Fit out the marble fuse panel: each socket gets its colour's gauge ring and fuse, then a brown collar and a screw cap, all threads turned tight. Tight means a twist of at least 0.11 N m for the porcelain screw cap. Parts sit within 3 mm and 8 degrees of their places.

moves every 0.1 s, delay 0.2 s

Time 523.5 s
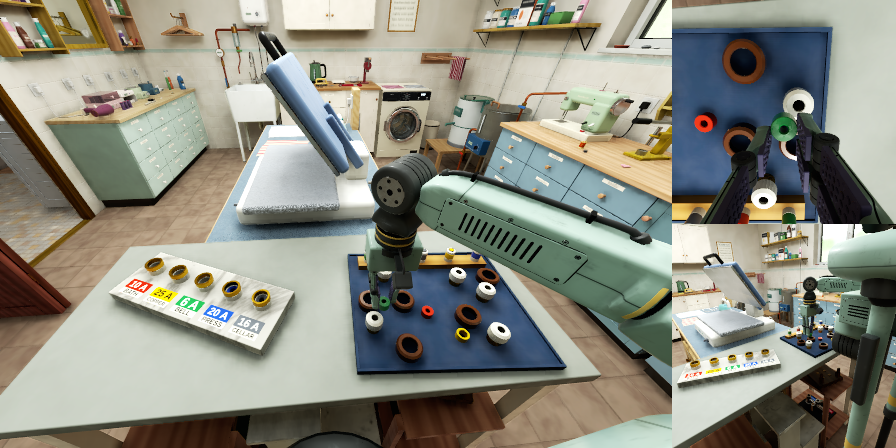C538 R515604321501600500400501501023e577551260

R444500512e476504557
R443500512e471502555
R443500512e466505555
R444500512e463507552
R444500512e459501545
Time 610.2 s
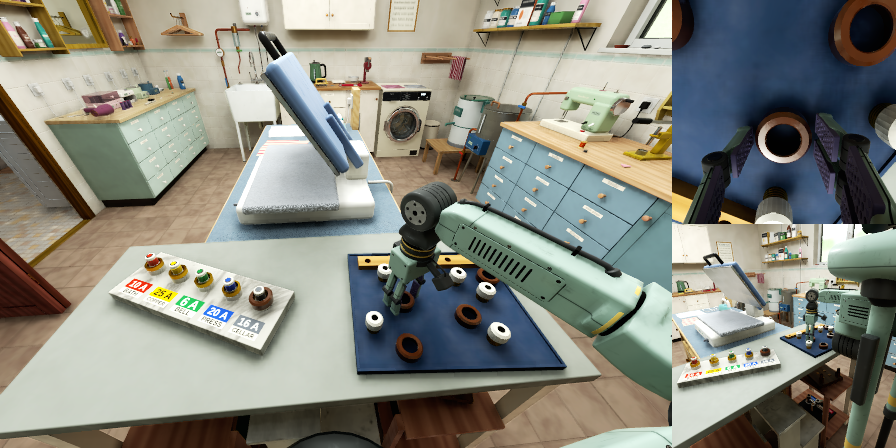C538 R536620330500600500412500453050e583566253

hold
R500500500500500500496
hold
hold
R499489500
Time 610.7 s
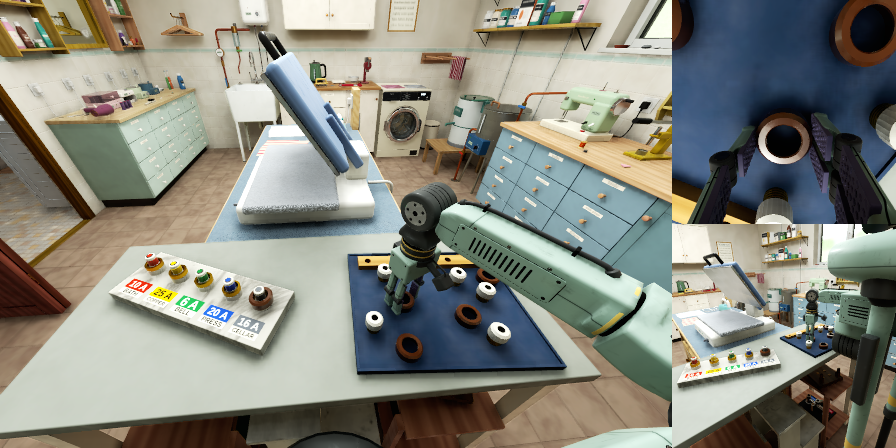C538 R536620330500600500412500453049e583566253

R497476500
R490462500
R480456501e491474511
R468459502e487471519
R458466501e485473524
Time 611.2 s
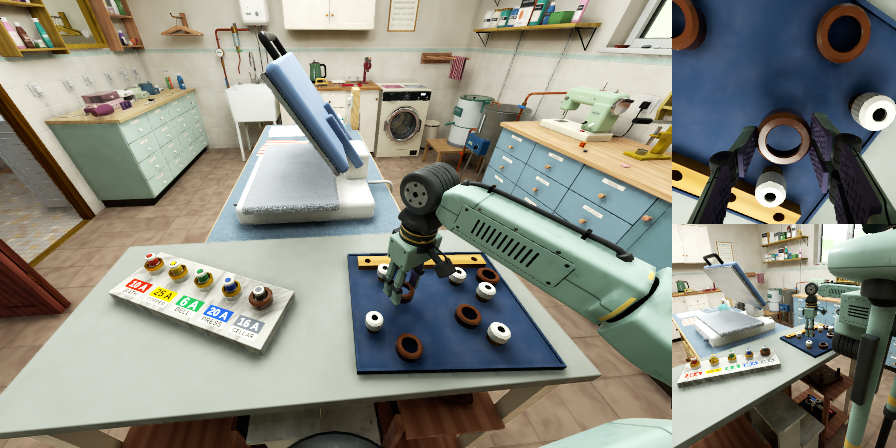C538 R530604330500600500412500453049e581559255

R451475502e483476528
R448481502e481479531
R447488502e482491537
R445492502e481499543
R444495502e477498543
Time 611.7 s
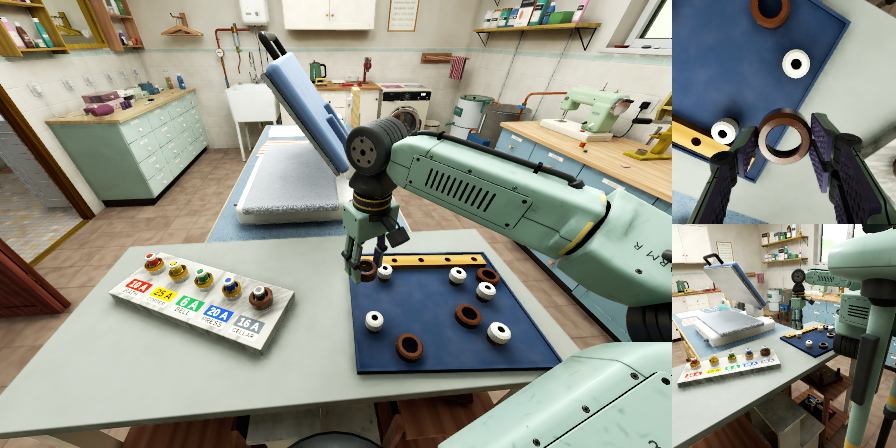C538 R507594332501600500412500453049e572547271

R444497502e474503546
R444499501e470501544
R445500501e467497539
R444500501e463502541
R445500502e461503538
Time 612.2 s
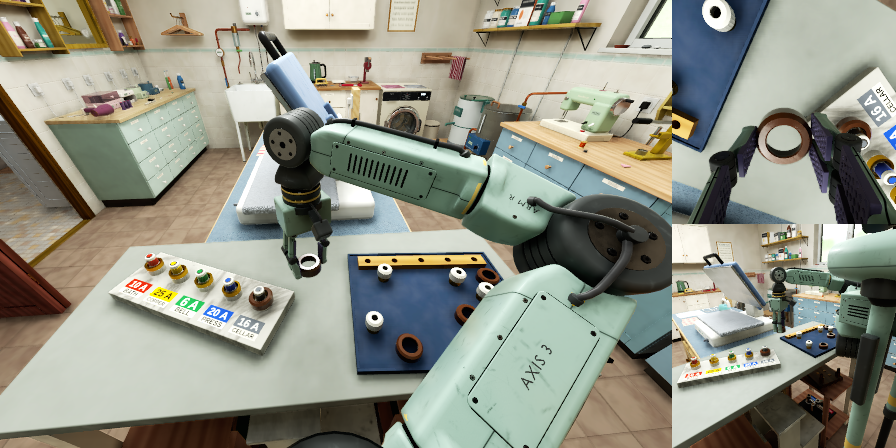C538 R477592333501600499412500453049e557547295

R444501502e457497533
R444500502e454500532
R445503502e454509532
R448509502
R464522501
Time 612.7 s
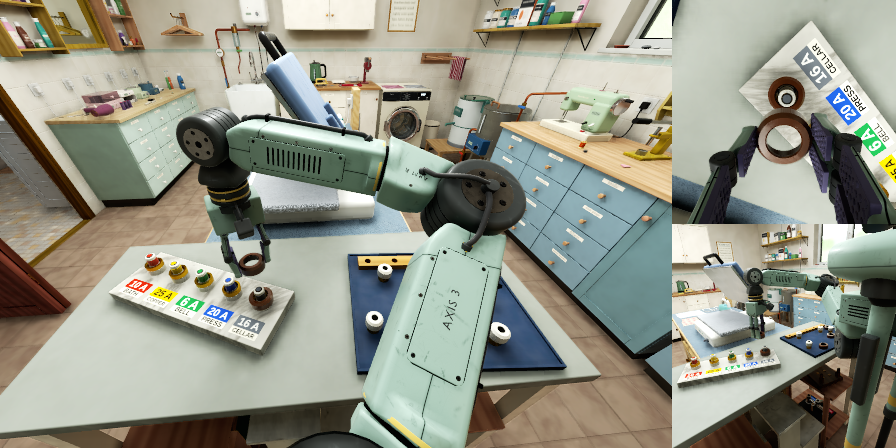C538 R448593334500600499412500453049e534548314

R482532500
R495532501
R500524501e503508502
R501512500
hold
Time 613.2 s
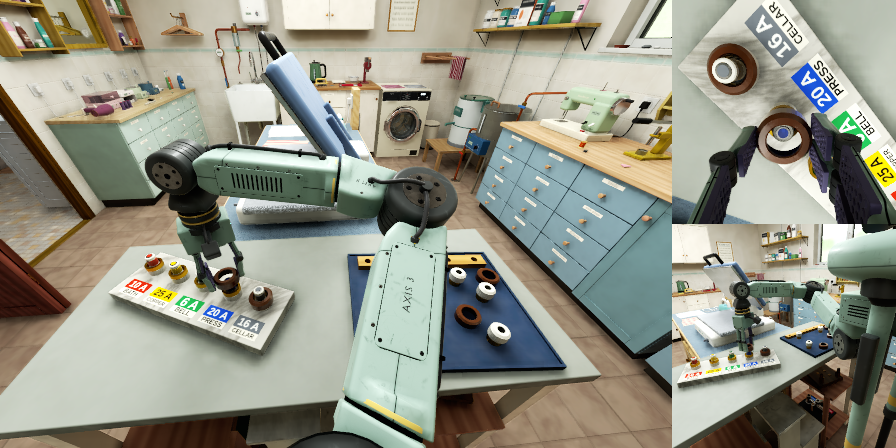C538 R438606335500600500412500453049e526554320

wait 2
R500500500
R500502500
R500505500
R501506500
R501506500
